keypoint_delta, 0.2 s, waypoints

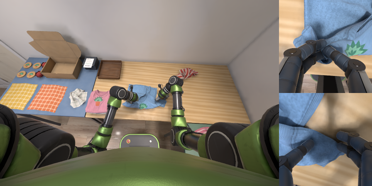R 186 829 362, 0 100 1, 89 -1 45, 40, tips 0 -29 145, 12 28 147, -12 28 147. L -53 752 318, -1 97 22, 100 2 -7, 0, tips 0 4 146, 12 -7 147, -12 -6 147. Base. Head 0 63. Camera 852, 0 89 45, 100 0 0

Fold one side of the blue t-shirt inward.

R500502500496500498504500502t500500500i500500500m500500500 L500500500t500468478i500525486m500525486 B500500500
